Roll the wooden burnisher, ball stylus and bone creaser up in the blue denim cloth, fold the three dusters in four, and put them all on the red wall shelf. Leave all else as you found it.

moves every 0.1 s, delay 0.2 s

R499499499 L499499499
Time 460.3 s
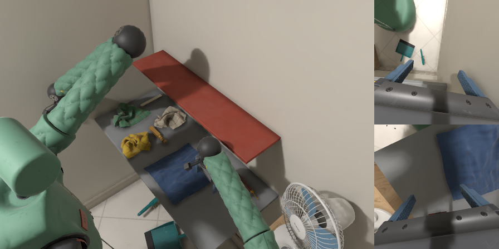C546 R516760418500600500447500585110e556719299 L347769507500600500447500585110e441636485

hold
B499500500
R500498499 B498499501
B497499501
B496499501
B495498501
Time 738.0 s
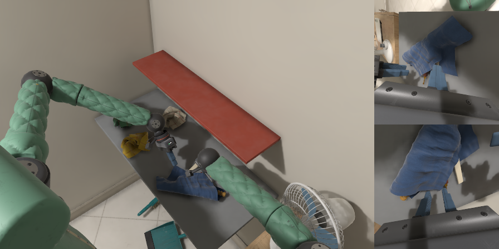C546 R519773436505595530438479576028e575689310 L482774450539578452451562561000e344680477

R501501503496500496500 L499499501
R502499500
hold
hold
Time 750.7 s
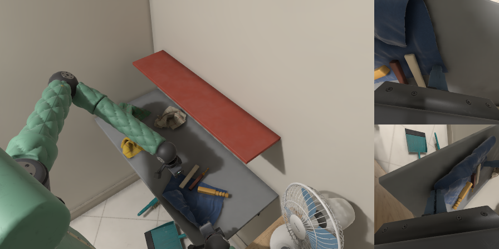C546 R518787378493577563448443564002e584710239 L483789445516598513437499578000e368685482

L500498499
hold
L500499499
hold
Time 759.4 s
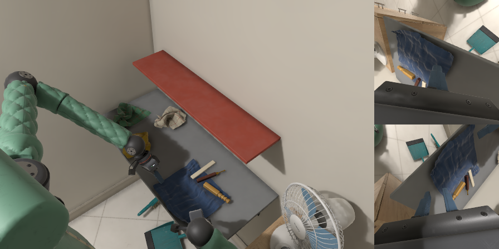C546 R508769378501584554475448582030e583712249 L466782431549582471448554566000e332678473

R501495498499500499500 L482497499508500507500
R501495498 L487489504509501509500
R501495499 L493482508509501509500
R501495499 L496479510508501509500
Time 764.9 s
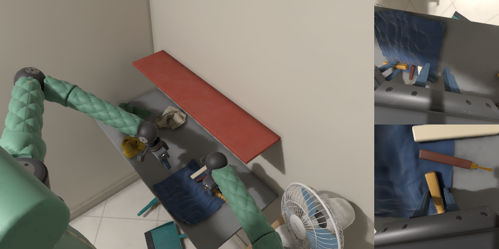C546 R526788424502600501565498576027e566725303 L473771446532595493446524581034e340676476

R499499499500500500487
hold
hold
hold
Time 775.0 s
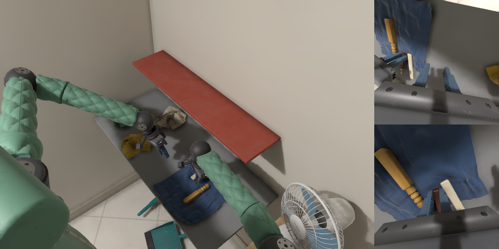C546 R510788438500600500458500591015e560713323 L470772462537592487441534573034e332674473

hold
hold
R499497498
R498495497
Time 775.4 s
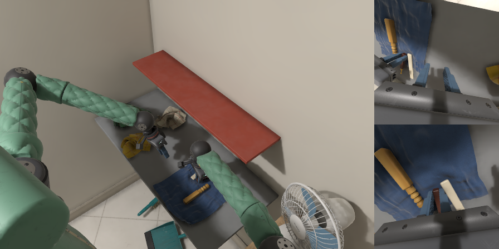C546 R510788438500600500458500591015e560713323 L470772462537592487441534573034e332674473

R495492495500499500500
R491489490499497500500
R483489481499494501500
R475491473500492501500
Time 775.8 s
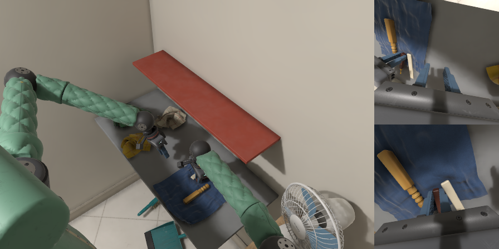C546 R509787437500600500457500590015e561712323 L470772462537592487441534573034e332674473

R470495468500491500500
R470497468500491500500
R473500469500492500500
R478503473500494500500
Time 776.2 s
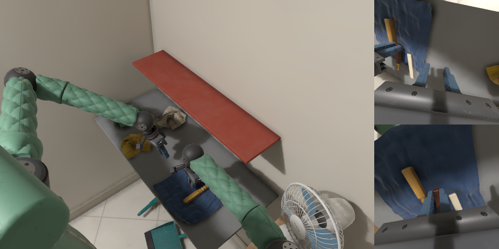C546 R500784428500600500448500586015e563711319 L470772462537592487441534573034e332674473

R482504477500495500500
R484505479500496500500
R488505482
R492505486500498499500
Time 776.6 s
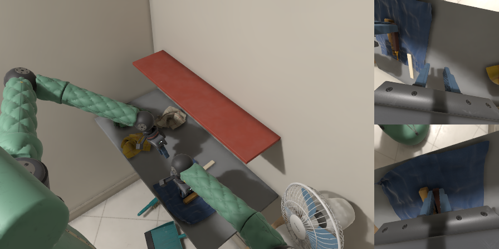C546 R491785416500600500440500580015e565712316 L470772462537592487441534573034e332674473

R497504491
R499504494e498507498
R500502496
R500501497
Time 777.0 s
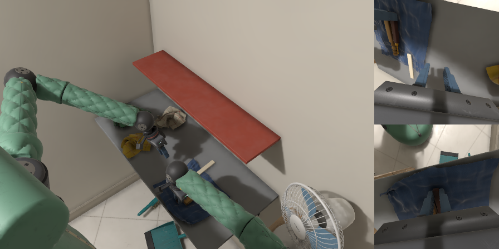C546 R487788411501600500438501578015e566714314 L470772462537592487441534573034e332674473

hold
hold
L501499498
R500500499500500500505 L503499498
L507500497502500501500
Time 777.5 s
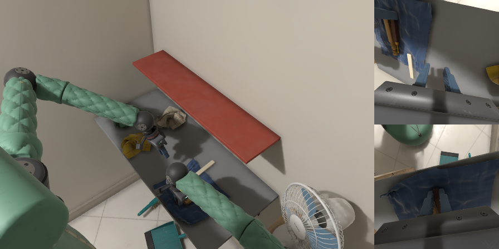C546 R487788410501600500438500578015e566715313 L470772462537592487441534573034e332674473

R501500498500500500510 L510500497
R501500498500500500504 L513501495502500502500
R500498499 L514501496503500502500
R499496499501499500500 L515502495504500502500
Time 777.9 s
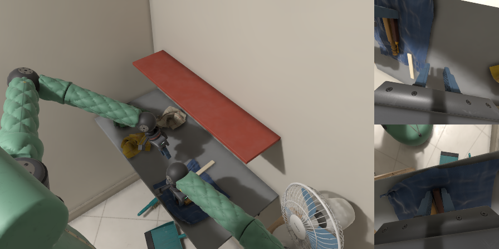C546 R487789410500600500438500578025e566715313 L472773461536592488441533574034e335675475

R499495498502499500510 L515502495503500502500
R499490497503497500500 L516502494503499503500
R500485496505495500511 L518503493504499503500
R503482492507494500500 L521504491505499503500
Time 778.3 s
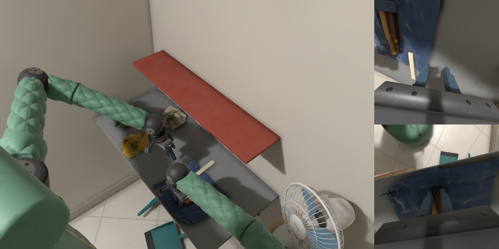C546 R487788410500600501437499577019e566715312 L479774460533594492440528575034e343677477

R506480485509493500500 L523505490505499503500
R509480475511492499500 L524505489505499504500
R512481466513491499500 L524505489505500504500e542506507
R514482462513491499500 L523505488505500504500
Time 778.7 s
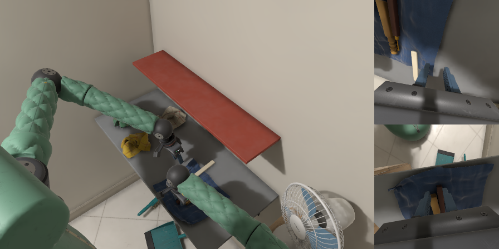C546 R489782407500599510431492572030e571711306 L487777458529596498438520576034e355680480

R516482460513491499500 L523505489505499504500
R515483459513491499500 L523506489505499504500
R514483460513491499500 L522506490505499504500
R513484463512492499500 L521505490505499504500
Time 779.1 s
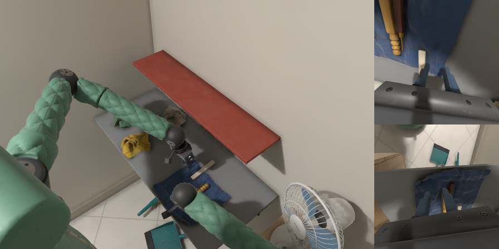C546 R495774392499596529422481559030e580707285 L497779453523597505436511576034e371683483

R512485467511493499500 L519504491505499503500
R508489477508495499500 L513502493503500502500
R505493486504497499500 L506502496502500501500
R501497494502498500500 L502500499
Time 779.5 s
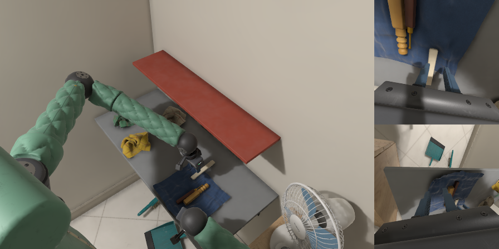C546 R501768377496589545415473546030e586704259 L507782450517598512435503576034e385686483

hold
R500499499500500500500
hold
hold
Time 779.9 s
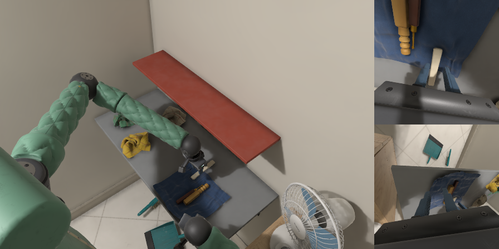C546 R502766374494587549414471541030e586704252 L508783449516598513435501576034e388687483

L500499498500499501500
L501501498499499502500
L501504498498498503500
L501507497496497503500
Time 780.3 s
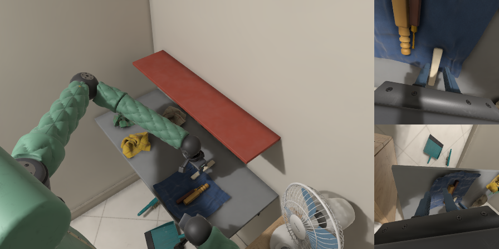C546 R502766374495587548414472542030e586703252 L509783449516598513434501575034e388687483

L501508497496497504500
L501508497497498504500e516502499
L501507498497499503500e514501499
L500505499498500503500e510503499
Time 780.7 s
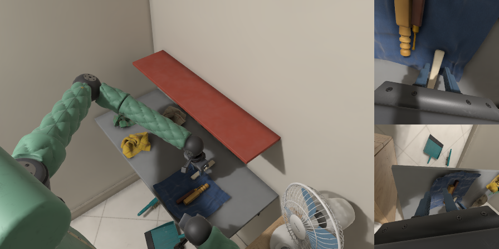C546 R502766374495587548414472542030e586704252 L509786449511599509432501573034e391688483

L499504499
L499502498500500501500
hold
hold
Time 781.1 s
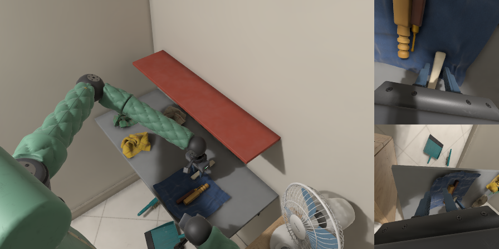C546 R502766374495587548414472542030e586704252 L509789448507600506431500573034e394688483

L500498499
hold
hold
hold
L500498499500500500487
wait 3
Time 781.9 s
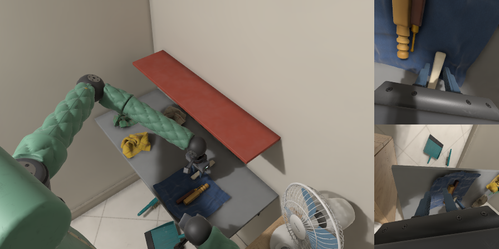C546 R502766374495587548414472542030e586704252 L510789449507600506431500572032e394689483

L499499498500500500490
L499499498500500500490
L500499499500500500490
hold
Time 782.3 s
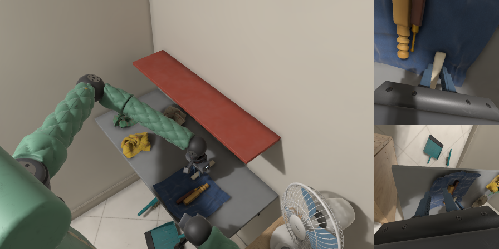C546 R502766374495587548414472542030e586704252 L509789448507600506431501572021e394689483

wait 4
L499497498
L498495497
L497490495
L496486492
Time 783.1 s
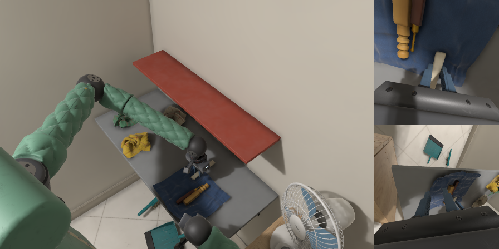C546 R502766374495587548414472542030e586704252 L509789448507600506431501572021e394689483

L494484486501501499500
L492485480
L490486470500501500500
L489488462499501501500
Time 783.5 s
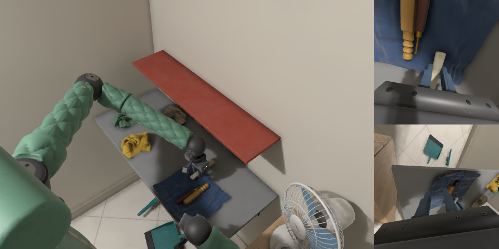C546 R502766374495587548414472542030e586704252 L508785445507600506431501573021e393687483

L488491458499502501500e512501499
L488494461500502501500
L489496467
R499499499 L490499471500501500500
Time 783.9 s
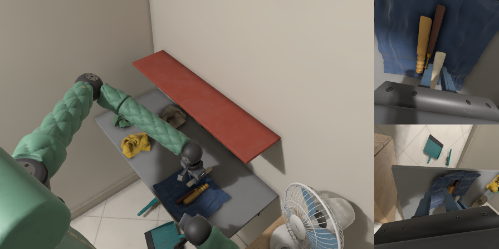C546 R502766374495587548414472542030e586704252 L504781431507600505433501574021e393687483

L492501475500502500500
L493502478
L494503484
L496504488
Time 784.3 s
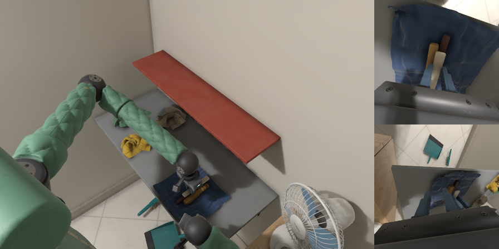C546 R502766374495587548414472542030e586704253 L500780419507600506435500576021e396689483

L498504494
L499504497
L500503498
L500501498
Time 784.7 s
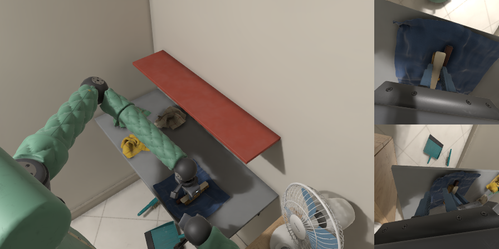C546 R502766374495587548414472542030e586704253 L498783414507600505435500576021e398691482

hold
hold
hold
L500499499
hold
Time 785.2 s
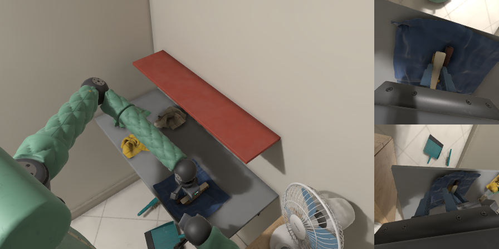C546 R502766374495587548414472542030e586704253 L498784414507600505435500576021e398692482

L500500498500501500500
hold
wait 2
R502498497500500501500
R505497494500501501500 L500500499499500501510
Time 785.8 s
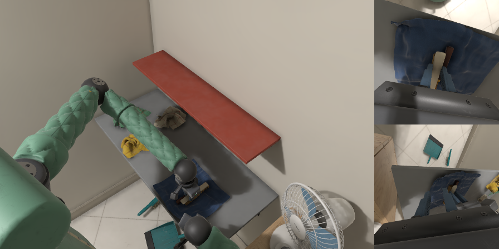C546 R502766374495587548414472542030e586704253 L499784414507600506435500576021e398692482

R511495490500501502500
R516494486500502504500 L500500498500500501511
R520492482500502505500 L500497498e506498500
R521492480500503506500 L500495498e506496500
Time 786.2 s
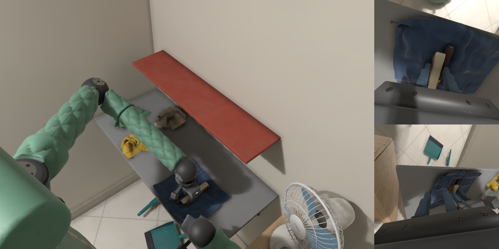C546 R506765371493587548415470543030e587702249 L499784414506600505435500576032e398692482

R520493481501502505500 L502490497
R519494482501502505500 L505487496499500500496
R516496484501502505500 L514488490499501501500
R512497487500502505500 L523491484498501503491
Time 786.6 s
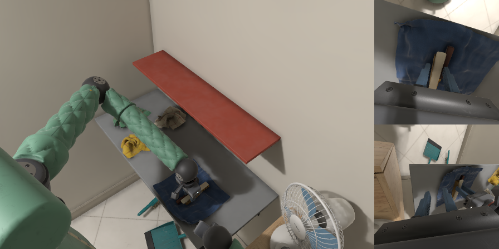C546 R514763364488586549419463545030e587698234 L499782413506600505435500576032e399691482

R510499488501502504500 L530496478497501504500
R510499489501502504500 L533500477497501504500e548505489
R509499489501502504500 L528507479498501503500
R508498489501502503500 L521512484499501502500
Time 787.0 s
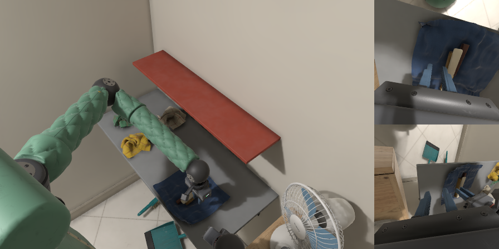C546 R520762359484585550423457548030e585695222 L510780407502600501436500577023e410691480

R507499490501502503500 L512516490
R506499492501501503500 L507515494
R504499495501501502500 L503512497
R502499497 L502507499
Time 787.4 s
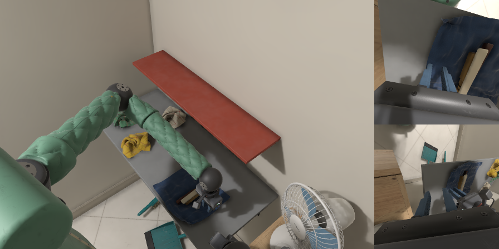C546 R524762355481583552427453549030e584694214 L518785401499600500437499578023e423695477

hold
hold
hold
hold
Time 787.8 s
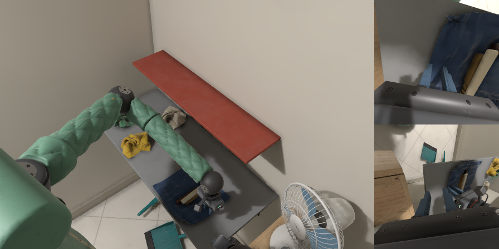C546 R525762353480583553428451549030e583693210 L519788401499600500437500578023e425697475

hold
R498499500 L498499501
R498499501 L498499502
L498499501
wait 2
L499500500
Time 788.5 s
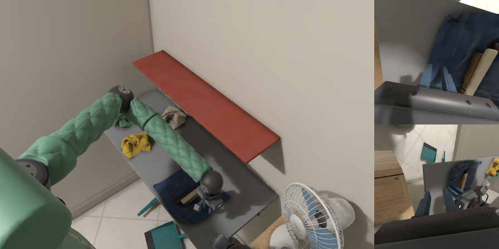C546 R525762354480583553428451549030e583693211 L519788401499600500437500578023e424697476

L499502500
L499504500
L499504500
L499504500
L499504500
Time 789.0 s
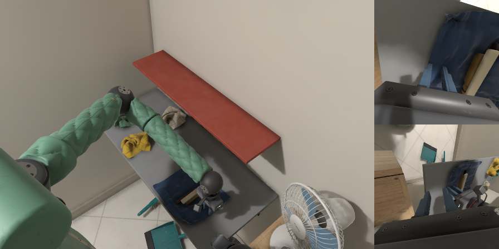C546 R525762354480583553428451549030e583693211 L519789401499600500437500578023e424698475

L499499500500500500497
hold
hold
hold
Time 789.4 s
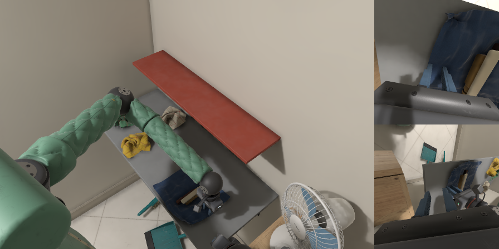C546 R525762354480583553428451549030e583693211 L519790401500600500437500578023e424698475

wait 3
L498500500500500500503
hold
hold
L499501500500500500497
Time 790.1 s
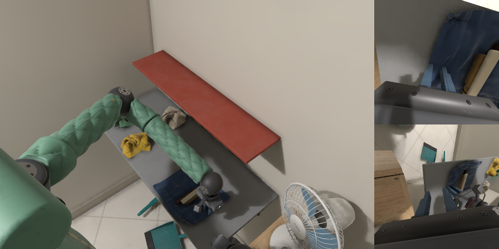C546 R525762354480583553428451549030e583693211 L519790401499600500437500578020e424698475

hold
hold
hold
L499501501500500500497
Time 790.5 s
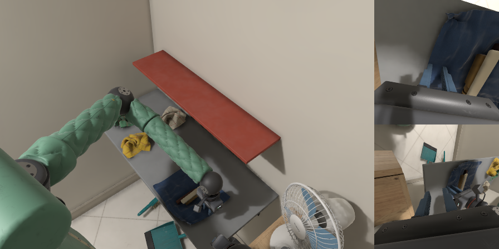C546 R525762354480583553428451549030e583693211 L519790401499600499437500578023e424698475

hold
L498502500500500500497
L498501500
L498501500500500500497
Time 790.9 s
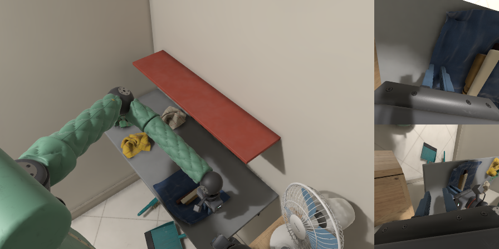C546 R525762354480583553428451549030e583693211 L519790401500600499437500578016e424698475

hold
L498501500501500500497
hold
L499501501500500501504
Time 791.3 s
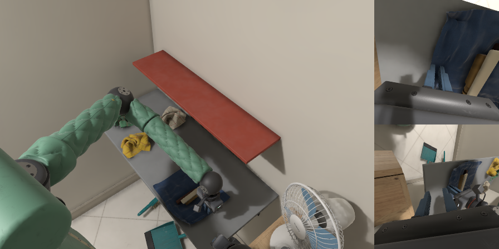C546 R525762354480583553428451549030e583693211 L519790401500600499437501578010e424699475

hold
L498502500500500500497
L498501500
hold
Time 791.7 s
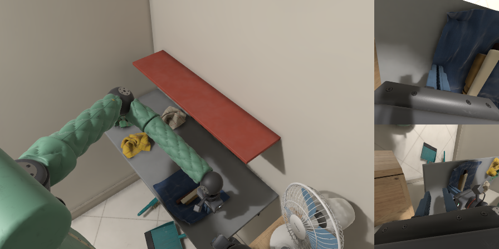C546 R525762354480583553428451549030e583693211 L519790401499600499437500578004e424699475

L498501500500500500508
hold
hold
L499502500
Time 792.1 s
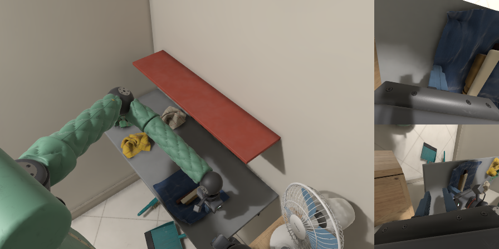C546 R525762354480583553428451549030e583693211 L519790401500600499437500578000e424699475

L499501500500500501495
hold
hold
hold
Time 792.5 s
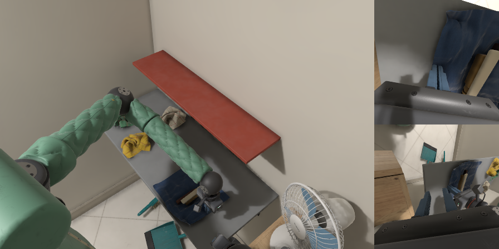C546 R525762354480583553428451549030e583693211 L519790401499600499437500578000e424699475

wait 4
L498500500500500499510
L498498501501500499507
L498496501501499499514
L498494501
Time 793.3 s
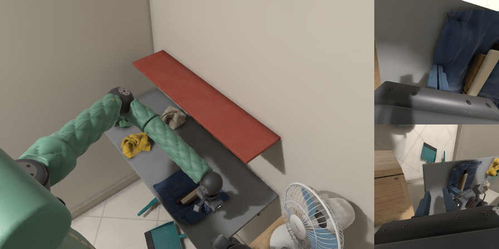C546 R525762354480583553428451549030e583693211 L519790401500600499437500578010e424699475

L497494502500500500528
L497494502
L497496502
L497497501
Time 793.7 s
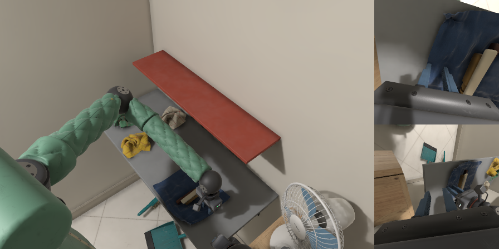C546 R525762354480583553428451549030e583693211 L518789402500600500437500578032e423698476

hold
hold
L499499500
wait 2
L499500500
L499502500
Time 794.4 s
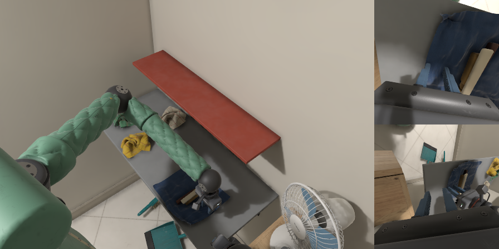C546 R525762354480583553428451549030e583693211 L518788402500600500437500578032e422697476

L499503500
L499504500
L499504500
L499504500
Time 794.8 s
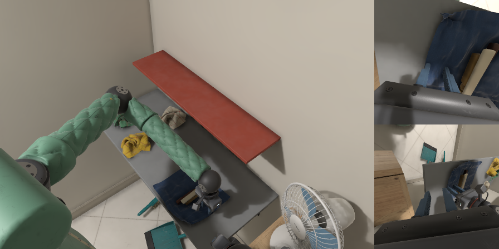C546 R525762354480583553428451549030e583693211 L518789402500600500437500578032e422698476

L499504500
L499499500
hold
L499499500
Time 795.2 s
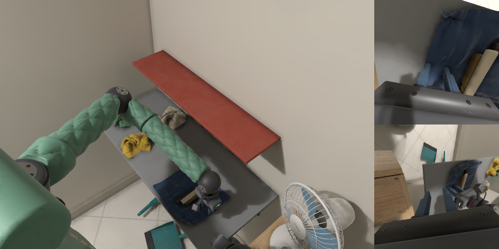C546 R525762354480583553428451549030e583693211 L518790402500600500437500578032e422699476

hold
hold
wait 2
L499500500
L499501500
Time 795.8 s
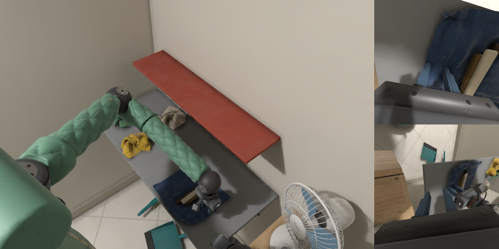C546 R525762354480583553428451549030e583693211 L518790402500600500437500578032e422699476

L499502500
L499502500500500500494
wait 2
L499501500
L498501500500500500497
hold
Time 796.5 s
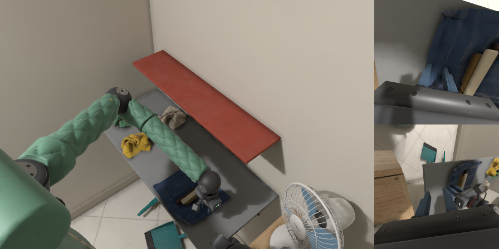C546 R525762354480583553428451549030e583693211 L518790402500600500437500578026e422699476

L498502500501500500495
hold
L498501500500500500496
hold
